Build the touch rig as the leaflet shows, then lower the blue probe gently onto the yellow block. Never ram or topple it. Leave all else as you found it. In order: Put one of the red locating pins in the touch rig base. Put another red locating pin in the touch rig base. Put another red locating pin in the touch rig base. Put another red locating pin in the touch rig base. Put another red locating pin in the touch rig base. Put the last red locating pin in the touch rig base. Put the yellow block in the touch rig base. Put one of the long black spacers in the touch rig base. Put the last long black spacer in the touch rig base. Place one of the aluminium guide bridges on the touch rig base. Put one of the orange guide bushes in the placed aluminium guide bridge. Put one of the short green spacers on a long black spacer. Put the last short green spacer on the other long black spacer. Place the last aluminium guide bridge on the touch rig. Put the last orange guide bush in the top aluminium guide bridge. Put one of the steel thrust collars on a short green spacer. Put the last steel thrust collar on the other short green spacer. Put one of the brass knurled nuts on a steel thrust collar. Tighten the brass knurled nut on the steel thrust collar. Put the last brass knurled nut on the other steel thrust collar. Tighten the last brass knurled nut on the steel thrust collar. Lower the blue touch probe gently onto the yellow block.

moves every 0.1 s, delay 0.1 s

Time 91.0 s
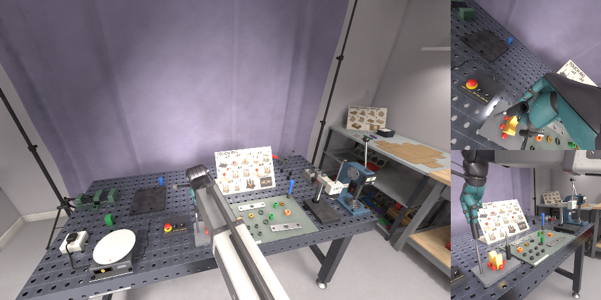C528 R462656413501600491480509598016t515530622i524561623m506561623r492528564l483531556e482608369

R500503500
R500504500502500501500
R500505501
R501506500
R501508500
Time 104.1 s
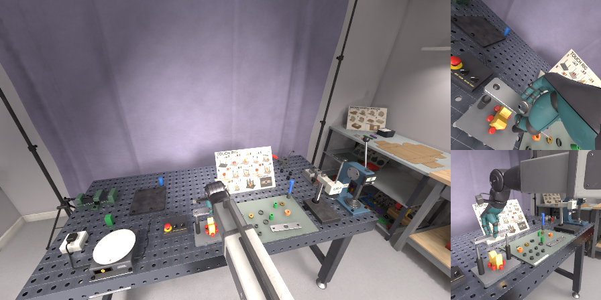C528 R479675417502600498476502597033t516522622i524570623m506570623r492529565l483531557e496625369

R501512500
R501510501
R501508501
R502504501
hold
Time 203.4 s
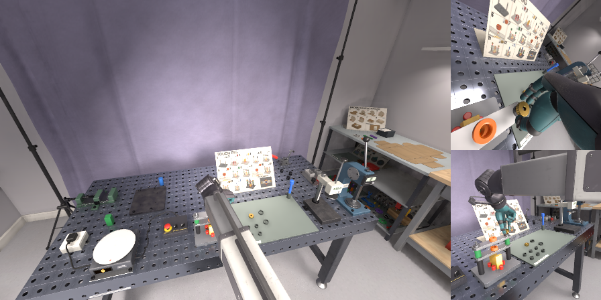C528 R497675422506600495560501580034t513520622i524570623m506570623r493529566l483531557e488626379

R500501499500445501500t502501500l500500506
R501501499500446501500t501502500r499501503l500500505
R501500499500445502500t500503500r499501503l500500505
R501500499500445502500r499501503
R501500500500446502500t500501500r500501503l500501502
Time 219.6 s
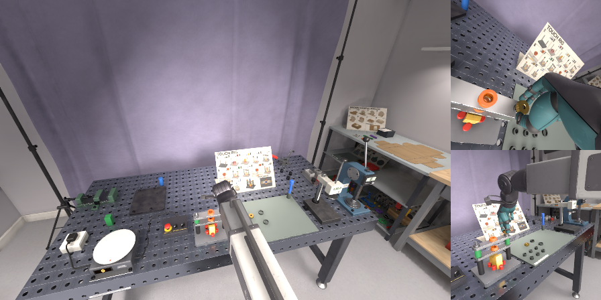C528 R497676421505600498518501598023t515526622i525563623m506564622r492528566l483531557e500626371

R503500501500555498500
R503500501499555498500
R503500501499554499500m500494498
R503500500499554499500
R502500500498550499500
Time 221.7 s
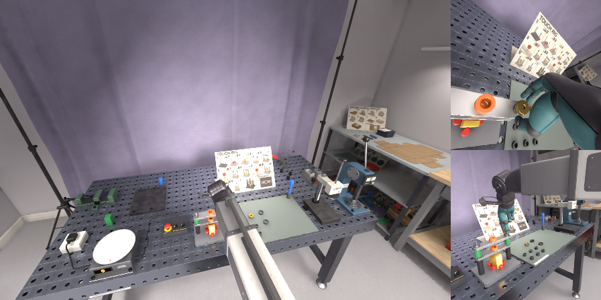C528 R497676422508600498512501599038t514519622i524573623m507572622r492529572l482531563e501626371

R501500500500446502500r500501503l500501502
R501499500500445502500r500501503l500501502
R501499500500445502500l500500504
R500500501500444502500
R500500500499445502500
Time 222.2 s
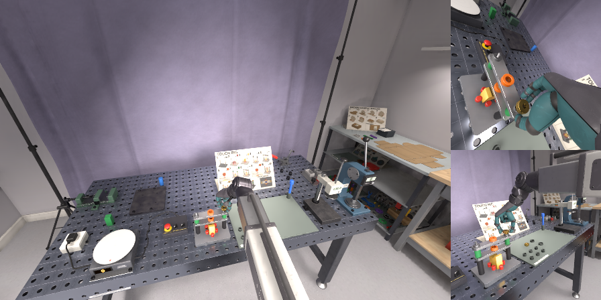C528 R496676421506600506422501562035t515522622i524572623m507572622r491531577l482533568e521626379

R501499500499445502500
R502499501499446502500
R502500501498445501500
R501500501498445501500
R501499501498449501500
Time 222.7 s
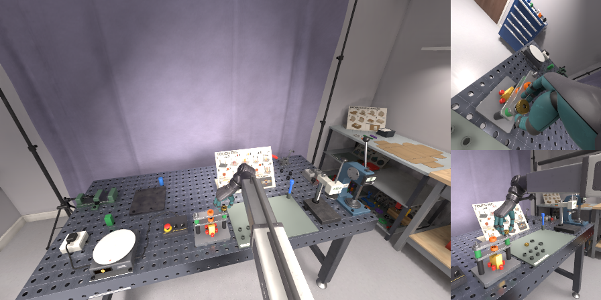C528 R497676421498600508411501455035t515522622i524572623m507572622r491531578l482532570e522627410

R501499501498469501500
R500499500499488500500
R500499500499497500500
hold
Rt500501501i500497500m500499501
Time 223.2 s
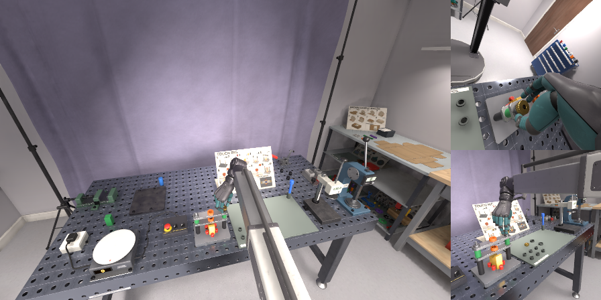C528 R496676421495600505434500425035t515523622i524572623m507572622r491531578l482532570e518627417

Rt500504500i500494500m500496500
R501499500i500494500
R501500500t500505500i500494500m500494500
Rt500504500i500494499m500495500
Rt500499500m500495500
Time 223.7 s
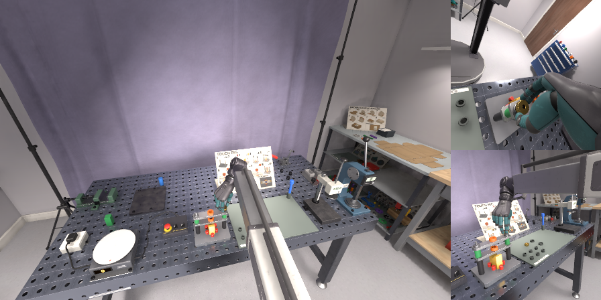C528 R497676421495600504434500425026t515526622i524566623m507567623r491531578l482532570e518627417

Rt500504499m500498499
Rt501512497i499494499m499496498r500499496l501500498
R501500501500504500500t502519494i498491498m499493497l501499496
R500500501500523500500t502519494i498490498m499492497r500499496l502499496
R500500501501543500500t503519494i498489498m500491497r500499496l502499496
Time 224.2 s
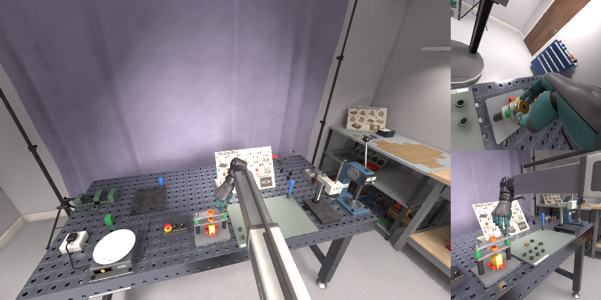C528 R497676421495600504432500426023t515527622i524565623m506566623r492531576l482532568e518627417

R500500500501552500500r500499496l502500496
R499501501500554500500t502518494r500499496l501499496
R499501502500554500500r500499496l501499496
R500501502501554499500r500499496l500499496
R500501502501553499500
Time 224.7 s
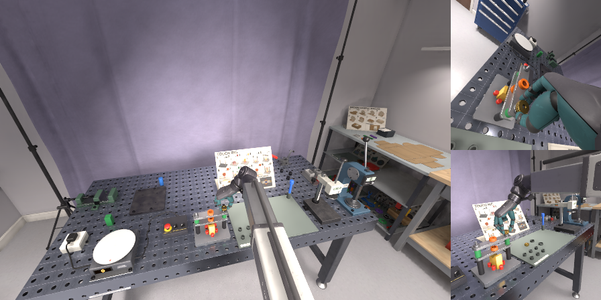C528 R496676421501600506401500511023t515527622i524564623m506565623r492529571l484530562e526627394

R501501502501553499500r500499496
R501501502501554499500r500499496l500501499
R502501502501554499500
R502501502501553499500
R502501502501554498500m500493497r500500497l500500499
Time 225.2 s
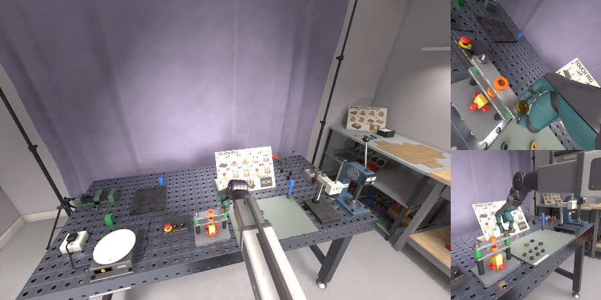C528 R496676421505600502458501591023t515527622i524564623m506565622r492528567l483531558e514626373

R503501502500554498500
R503501502500554498500
R503500502500555498500
R503500501500554498500
R503500501499554498500
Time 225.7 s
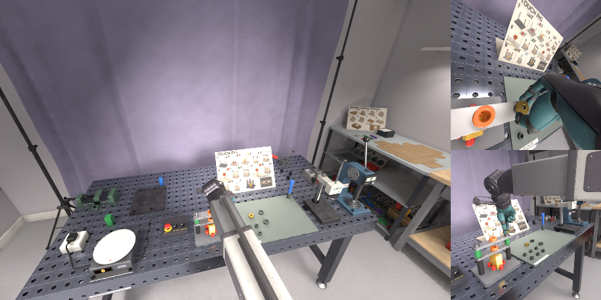C528 R497676422504600496556501583023t515526622i524563623m507564622r492528565l483531556e491626375

R503500501499554499500
R503500500499554499500
R503500500498551499500
R502500500498532499500
Ri499493498m499494498r500501498
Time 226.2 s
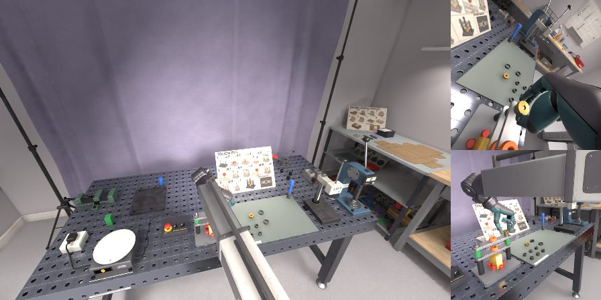C528 R497676421499600494600500492023t513526622i524562623m507564622r492528565l483531556e479627400

R502500500498502500500
hold
Rt503515496i499494499m500495499
R502499500t501505499i499498500m500498500r499500500
R502499500499496500500t500499500i500501500m500501500r500500501
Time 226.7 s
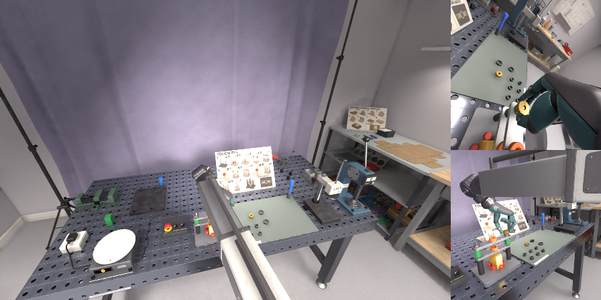C528 R497676421499600494599500487023t513525622i524562623m506564623r492528564l483531556e479627401

R501500500499477501500
R500500501499457501500i500501500m500502499
R500500500500448500500t500500499i500502500r500500499
R500500500500445500500t499498499i500503500m500503500
R500500499500444501500t500496499i500507500m500505500r500500503l500500502
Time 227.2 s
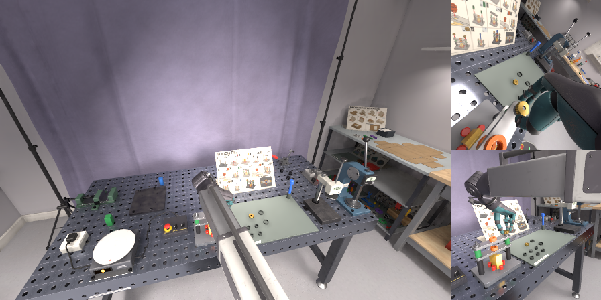C528 R497676422503600494587500549028t514522622i524564623m506566622r492528565l483531556e482627388

R500501499500446501500i500509500m500505501r499501507l500500508
R500501500500446501500t501500501i500506500r499501505l500500507
R500500500500445501500t501502501m500502501r499502509l500501509
R500500499500445502500t501504501l500501506
R501500499500445502500r500502504l500501505
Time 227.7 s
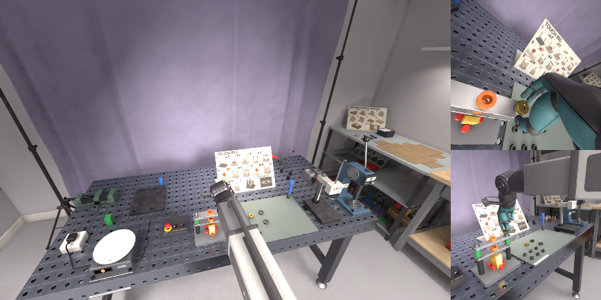C528 R497676421508600498502501600036t514521622i524572623m506572623r492530574l483531565e500627371

R501500500501445502500r500501502l500502504
R501499500500445502500l500501502
R501499500500446502500r500500501l500501502
R500500501500445502500l500500502
R500500500499444502500
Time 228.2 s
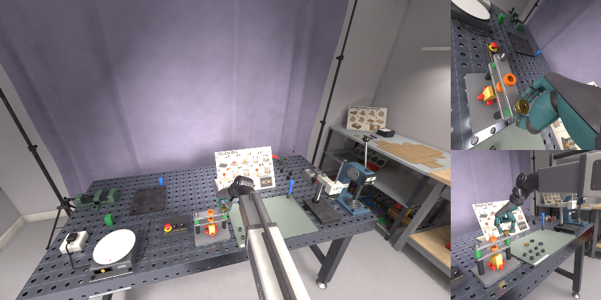C528 R496676421505600506416501554034t515523622i524572623m506572623r491531578l482532569e521626379

R501499500498446502500
R502499500498445502500
R501500501499445501500
R501499501499445501500
R501499501498449501500
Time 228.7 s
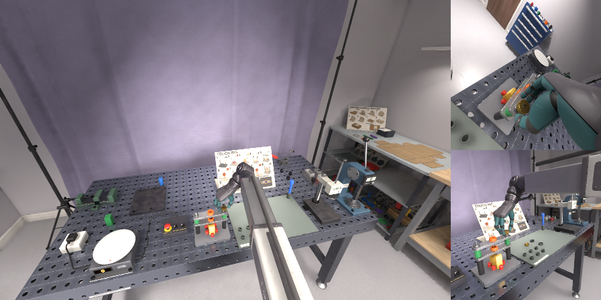C528 R496676421497600507416501446034t515523622i524572623m506572623r492531578l482532570e522627410

R501499501498468501500
hold
hold
hold
Rt500503500i500497500m500497500
R501499501t500506500i500494500m500494500
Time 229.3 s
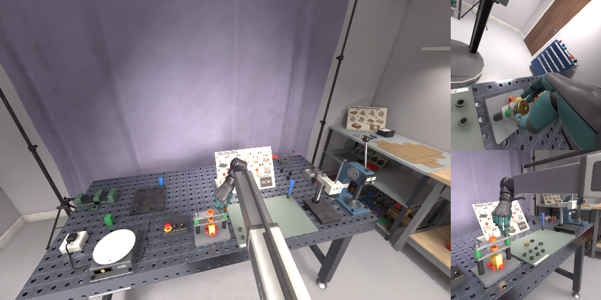C528 R496676421494600505434500425033t515523622i524572623m506572623r492531578l482532570e518627417

Ri500494500
R501500500t500503500i500493500m500494500
Rt500500499i500494499m500499499
Rt500503499i500498500m500498499
Rt501511497i499496499m500496498r500500498l500500499
R501500501500503500500t502518495i498494499m500492498r500499496l501499497
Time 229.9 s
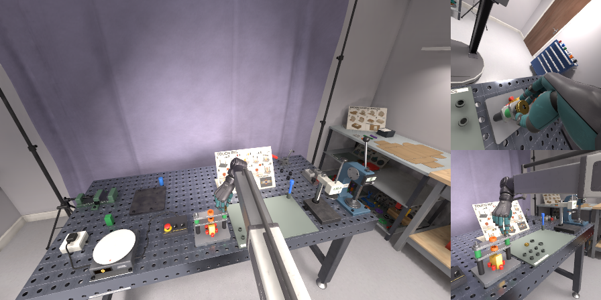C528 R497676421494600505434500425025t515525622i524565623m506566623r492531578l482532570e518627417

R500500501500522500500m500493498l502499496
R499500500500543499500t502515496i499493499r500499496l502500496
R499501500500553499500t501514496i499492498r500499496l502500496
R499501501501554500500t501516495i499492498m500492497r500499496l501499496
R500501501501554500500t502518494i499491498m500491497r500499496l501499496
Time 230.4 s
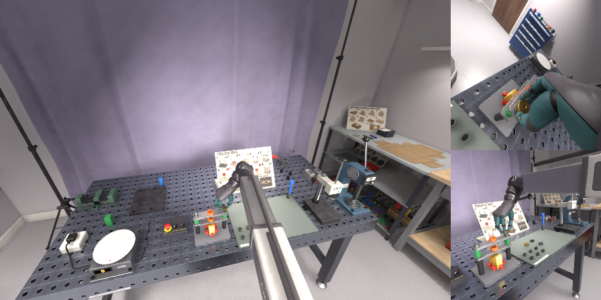C528 R496676421499600506402501480023t515527622i524565623m506566623r492530573l483531564e525627399

R500501502501554500500t502520493r500499496l501499496
R500501502501554500500m500490497r500499496
R500501502501554499500i498491498r500499496l500500498
R501501502501554499500r500499496l500501498
R501501503501554499500
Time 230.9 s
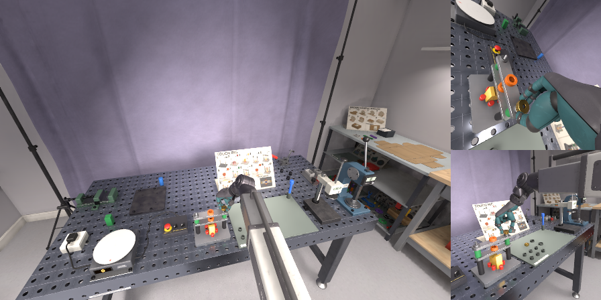C528 R496676421504600504425501566023t515528622i525565623m507566623r492529569l484530559e521627379

R501501503501554498500r500500496l500501499
R502501503501555498500
R503501502501555498500
R503501502500554498500
R503500502500554498500
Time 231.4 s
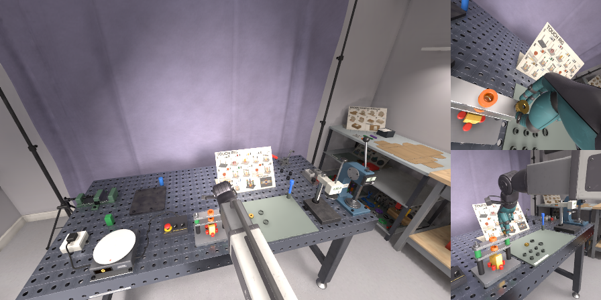C528 R497676421505600498528501596023t516527622i524564623m507565623r492528565l483531557e496627372

R503500502500554498500
R503500502499554498500
R504500501499554498500
R503500501499555498500m499492497r500501498l501500500
R503500500498551499500
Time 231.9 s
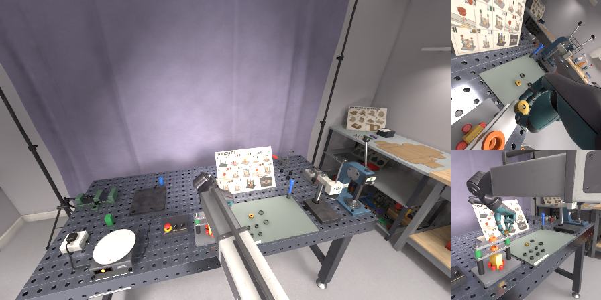C528 R497676421501600495597501526023t515526622i524563623m507564623r492528565l483531557e480627393

R503500500498532499500
hold
hold
hold
R502499500t502511497i499496499m500496498
R502499500499497500500t499500500i500501500m500501500r500499500
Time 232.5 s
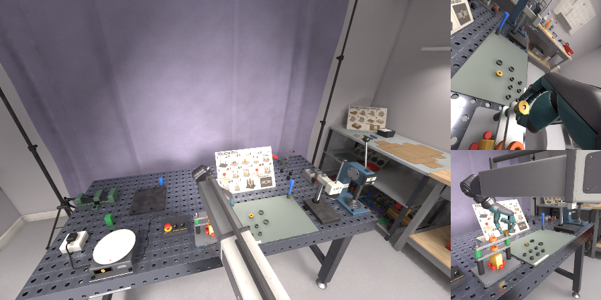C528 R497676421499600494599500488023t514526622i524563623m506564623r492529564l483531556e479627401

R502499500499479500500t500499500r500499500
R502500501500459500500i500501500m500501500r500500499
R501500500500450500500t500500499i500501500m500501500r500501500
R500500500500448500500i500502500m500502500
R500500500500448500500t499497499i500505500m500505500l500500501
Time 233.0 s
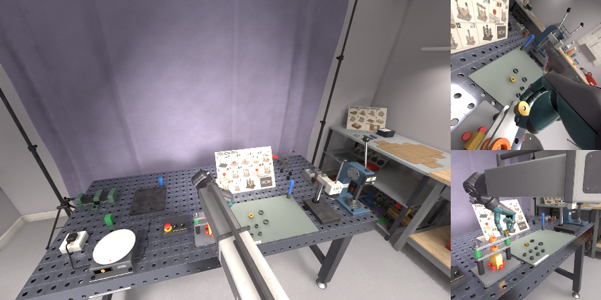C528 R497676421502600493593501537028t515523623i524565623m506566623r493529565l484531557e482627388

R500500500500449500500i500507500m500506500r499500503l500499505
R500500500500448501500l499500508
R501500500500449501500t500501500r499501509l499500506
R501500500501448501500t501502500l499502508
R501500500501448501500r499502506
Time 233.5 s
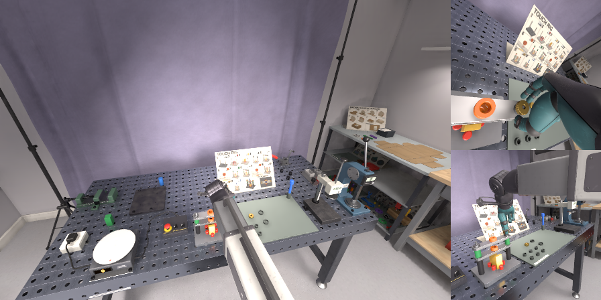C528 R496676421507600498513501599037t514521622i524572623m506572623r492529572l482530563e503627370

R501500499500449501500t501502500r500502504l500502506
R501500500500448501500t500501500r500501503l500501504
R501499500500448502500l500501502
R501499500500448502500l500500501
R501500500500448502500
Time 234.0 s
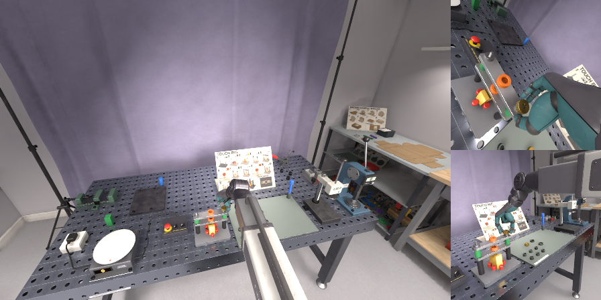C528 R496676421506600504433501574035t515523622i524572623m506572623r492531578l482532570e519627376

R501500501500452502500
R501499501500470501500
R502500501499489501500
hold
hold
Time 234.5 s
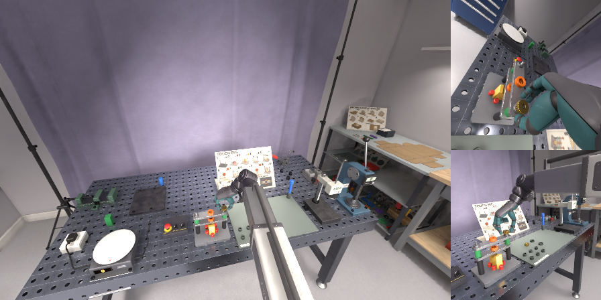C528 R496676421501600507402500518035t515523622i524572623m506572623r492531578l482532570e526627391

R500499501t500501500i500499500m500498500
Rt500504500i500496500m500495500
R500500500m500495500
Rt500504500i500496500m500495500
Rt500499500i500496500m500495500
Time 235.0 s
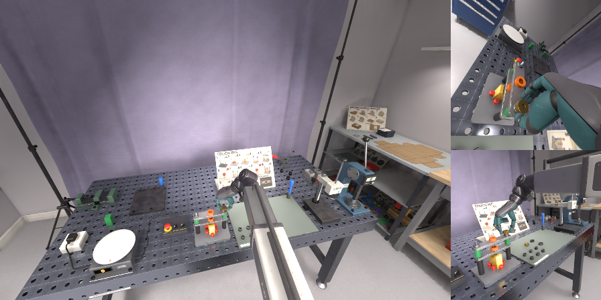C528 R496676421501600507402499518029t515525622i524569623m506568623r492531578l482532570e526627392

Ri500496500m500495500
Ri500495500m500499500
R501501500i500495499
Rt501506499i499498499m500496498
R501500500500503499500t502515496i498494498m500490496r500499496l501500498
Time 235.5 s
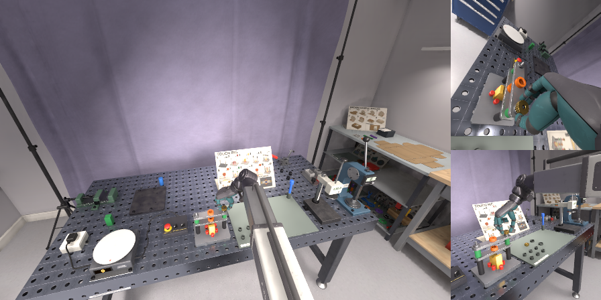C528 R496676421501600507402499518026t515524622i524564623m506566623r492531578l482532570e526627391

R501500500500521499500t502524492i498489497m500486495l502499496
R500500501500540500500t502518494i498490498m500489496r500499496
R501500501500548500500t502519494m499488496r500499496l502499496
R501500502501549499500t503521493i498489498m499487495r500499496l501499496
R501500502501550499500t504524492i498487497m499485494r500499496
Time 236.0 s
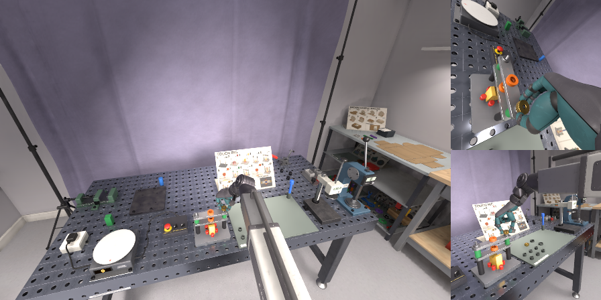C528 R496676421504600504422500563023t514527621i524564623m507565623r492530574l483531566e521627380

R501500502501550499500t504525491i498486496r500499496l501500496
R502500502501550499500i498487496r500499496l501500496
R502500502501551499500t504525490r500499496
R502500502500550499500r500499496l500500497
R503500502500550498500t506526490r500500496
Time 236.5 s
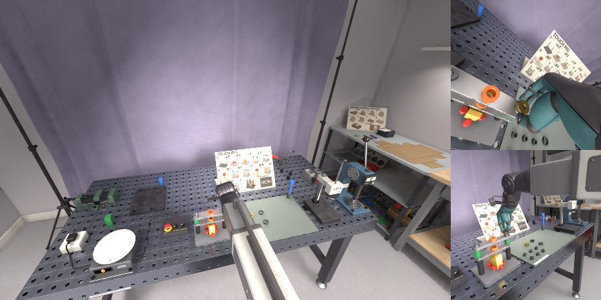C528 R496676421506600499505500600022t513526622i524563623m507564623r492529569l484530559e503627370

R503500502500550498500
R503499501500546499500
R503499501500529499500t511526490i497490497r500500497
R502499501500511499500t514526490i497489497
R501499501
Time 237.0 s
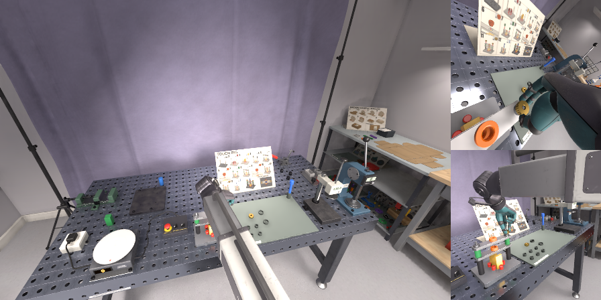C528 R497676421504600495576500566020t507527621i525562622m507563623r492528565l483531557e486627380

R500499502499500500500t515527490
Rt512521493i498491497m499491496
Rt504507498i499497499m500497499r500500499
R500499502t499500500i500501500m500501500r500500501
Rt500499500r500500501
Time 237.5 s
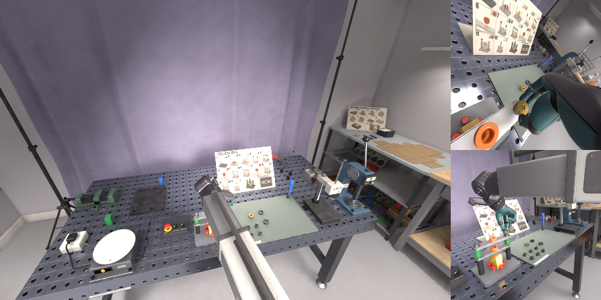C528 R497676421505600495577500564022t508526621i524563622m506562623r492528565l483531557e485627380

Ri500501500m500501500r500500499
R500499501t501500500i500501500m500501500r500500499
Rt501498500i500503500m500503500
Rt504495499i500507500m500509499r500500503l500500502
Rt505499500i500503500m500505500l499501504
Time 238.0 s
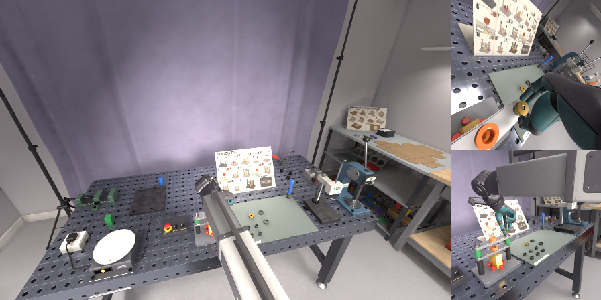C528 R497676422504600495577500564027t507523622i524566623m506565623r493528565l483531557e485627381

Rt505498500i500505500m500506500r499500505l500500505
R501498501t503497500i500507500m500506500r499502506l500501509
R501491501t503497500r499502506l500501506
R504485501500498500500r500501504l500501505
R514482504500492500500t501500501r500501503l500501504
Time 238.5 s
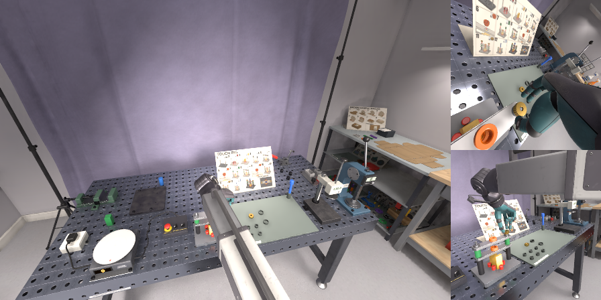C528 R497673422504600495577500564042t514519621i524575623m506576623r492530574l482531566e485625381

R523484509500486500500r500501503l500501502
R530496513500483500500i499500500l500501502
R533509514500482500500t501500500l500501502
R532518514500482501500l500500503
R529523514500482501500l500500501
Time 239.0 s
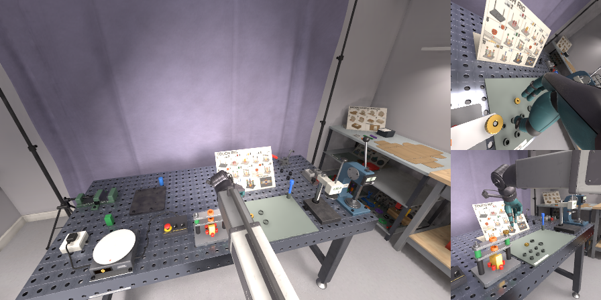C528 R512672428506600496553500585042t515519622i523576623m506576623r492531578l482532569e504624381

R527526514500483500500l500500501
R526528514501483500500
R524529513501482501500l500500501
R524531512500482501500
R522531512500483500500
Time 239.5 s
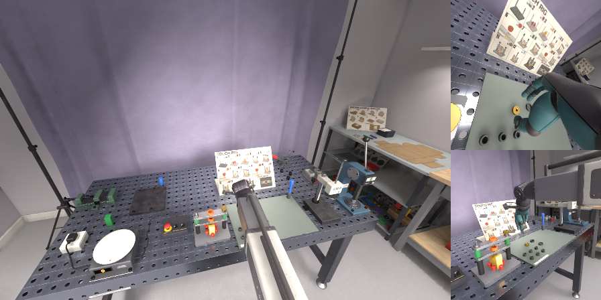C528 R525686435507600498525501597042t515519622i523576623m506576623r492531578l482532570e520633383

R520532511501483500500
R519533510501482501500
R517532509500484501500
R513526508500487500500
R507518505500491500500
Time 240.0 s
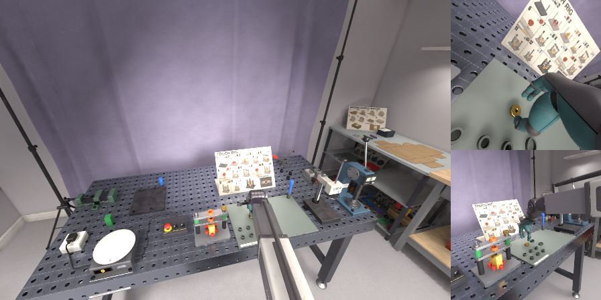C528 R535704441507600500491500600042t515519622i523576623m506576623r492531578l482532570e538650388

R504510502
R501503501500499501500
hold
hold
hold
R500507500t500502500i500499500m500499500
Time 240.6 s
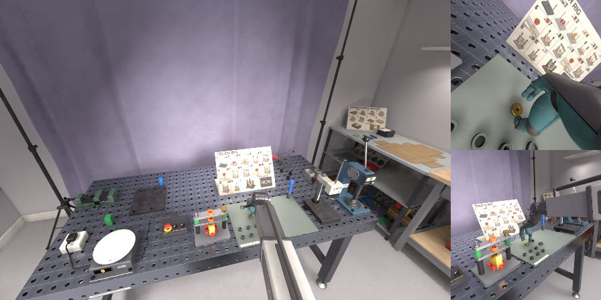C528 R536706441507600500487500599042t515519622i523576623m506576623r492531578l482532570e539652389

R500513500t500505500i500496500m500496500
R500513500
R500511500t500504500m500496500
R501507500t500504500i500497500m500496500
Rt500504500m500496500
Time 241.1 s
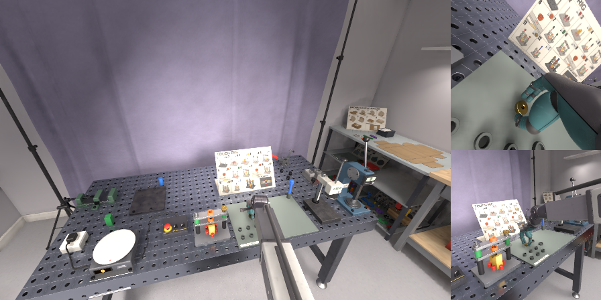C528 R536711441507600500488500599034t515523622i523572623m506572623r492531578l482532570e539657389

Rt500504500i500497500m500496500
R500500501t500499500i500497500m500496500
Rm500496501
Ri500497500m500496500
Rm500501500
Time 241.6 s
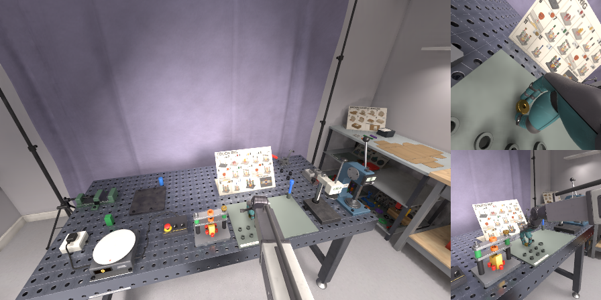C528 R536712441507600501488500599028t515525622i523568623m506567623r492531578l482532570e539657389

Ri500497501
hold
Ri500495500
Rt500505499i500498499m500497499
Rt500510498i500496499m500494499r500499497l501500497
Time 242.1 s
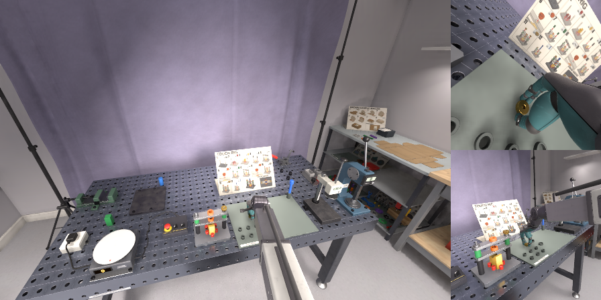C528 R536712441507600501488500599028t515524622i524565623m506568623r492531578l482532570e539657389

Rm500495499r500499496l502499496
Rt501510498i499495499m500496499r500499496
Rt501511497i499494498m500495498r500499496l502499496
Rt502513497i499493499m499494498r500499496l501499496
Rt502513496r500499496
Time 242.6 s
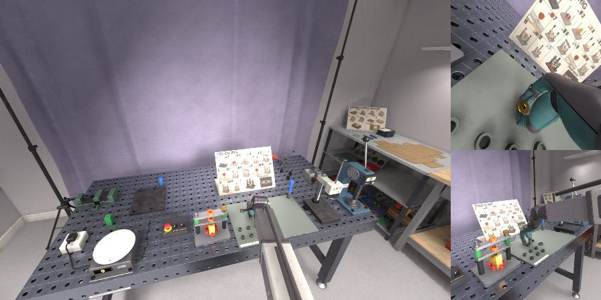C528 R536712441507600500488500599024t515526622i524564623m507565623r492530574l483531565e539657389

Rr500499496l501499496
Ri499493498m500494498r500499496l501500496
hold
R500496500r500499496
R500492500r500500496l500500498
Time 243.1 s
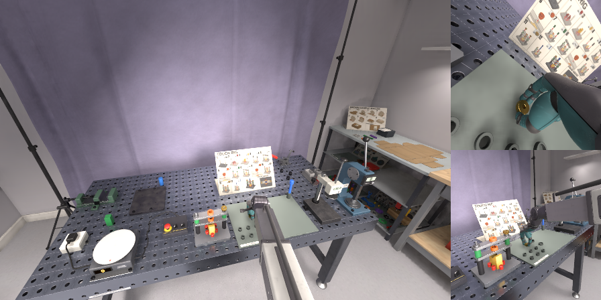C528 R536712441507600500488500599023t515526622i524564623m506565623r492528569l484530559e539657389

R498488500500498500500
R496486500500495500500
R490483500500492500500r500500497l500501500
R484480500500490500500t501515496i499492498m500493497l500501500
R477476500500486500500t501516495i498491498m500492497
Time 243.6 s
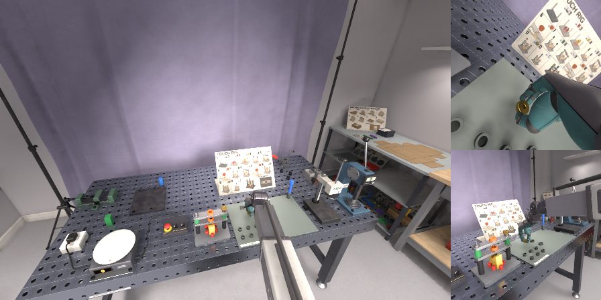C528 R533704441507600501479500598023t515526622i524564623m506565623r492528565l483531557e539651389

R472474499500483501500t502518495i498490498m500491497r500501498
R468473499500482501500t502518494
R466474498500482501500
R465475497500482501500
R466476497499482500500
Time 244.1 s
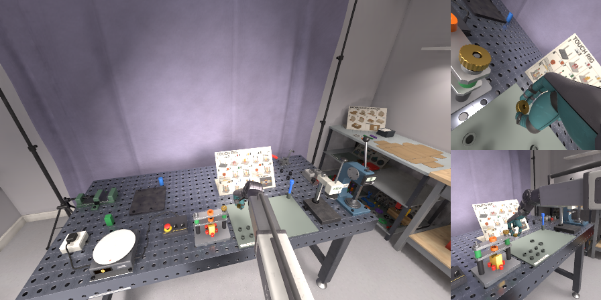C528 R516690440506600504449500586023t515527622i523564623m507565623r492529564l483531557e532640391

R465478496499482500500
R464478495500482501500
R464479493500482501500
R464480492499482501500
R463481491499482501500
